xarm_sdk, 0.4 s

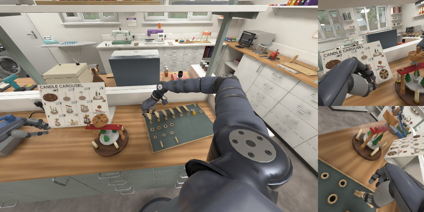R 523 -327 96, -2 -3 -100, 44 90 -3, 15, tips 15 25 124, 16 67 125, 6 43 74, -10 40 66, -21 39 60. L 684 152 211, -9 -62 -78, -69 60 -40, 5, tips 15 -37 125, 21 -57 126, 4 -57 126, -12 -57 122, -28 -60 109. Base. Head -41 43. Camera 112 -55 638, 55 -48 -68, -66 -75 0
right.set_servo_cartesian([522.8, -326.8, 95.9, -178.1, -0.3, 153.8])
right.set_gripper_position(134)
right.move_thumb(15.2, 25.1, 124.1)
right.move_index(15.6, 67.0, 125.2)
right.move_middle(6.2, 43.4, 74.2)
right.move_ring(-9.7, 40.1, 66.2)
right.move_little(-21.2, 39.2, 59.7)
left.set_servo_cartesian([684.4, 152.1, 211.2, -152.6, -29.0, -145.4])
left.set_gripper_position(42)
left.move_thumb(15.0, -37.0, 124.5)
left.move_index(21.0, -56.7, 125.5)
left.move_middle(4.1, -57.0, 125.6)
left.move_ring(-12.5, -57.5, 121.9)
left.move_little(-27.8, -59.8, 109.3)
base.move(0.0, 0.0, 0.0)
head.move(-41.4, 43.0)

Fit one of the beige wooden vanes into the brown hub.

right.set_servo_cartesian([520.5, -336.9, 79.9, -178.0, -0.2, 155.6])
right.set_gripper_position(143)
right.move_thumb(15.3, 24.4, 124.8)
right.move_index(15.5, 68.7, 125.8)
right.move_middle(6.0, 43.5, 74.1)
right.move_ring(-9.6, 40.1, 66.1)
right.move_little(-20.8, 39.2, 59.7)
left.set_servo_cartesian([684.8, 152.5, 211.6, -152.6, -29.0, -145.4])
left.set_gripper_position(46)
left.move_thumb(14.7, -36.3, 125.1)
left.move_index(21.0, -56.8, 125.6)
left.move_middle(4.1, -57.1, 125.6)
left.move_ring(-12.5, -57.4, 121.9)
left.move_little(-27.8, -59.0, 109.3)
head.move(-41.3, 43.0)
